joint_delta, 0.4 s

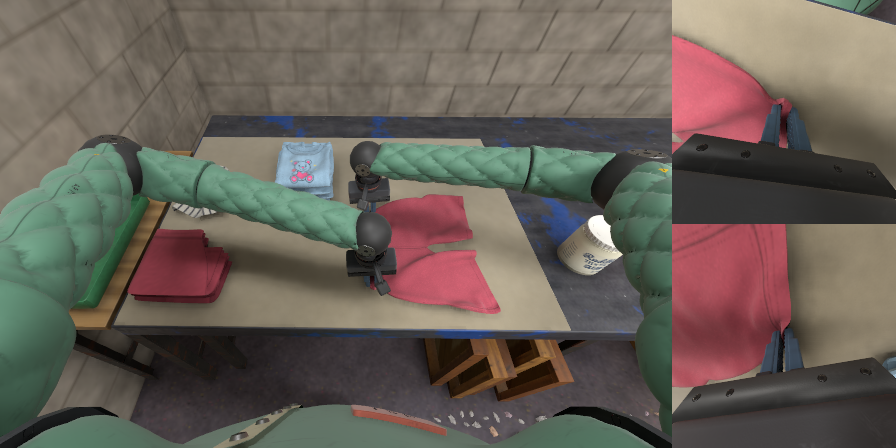R joints 70 35 -94 103 68 -86 71, 712 -104 839, 0 -12 -99, 1 99 -12, 5. L joints 72 22 -106 121 61 -73 104, 486 -93 838, 1 -12 -99, 1 99 -12, 11. Torso joints 768. Base. Head 0 52. Camera 139 0 1520, 62 0 -79, 0 -100 0

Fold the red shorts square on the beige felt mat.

R505506506508506493499501 L506498508506511492503494 B500500500
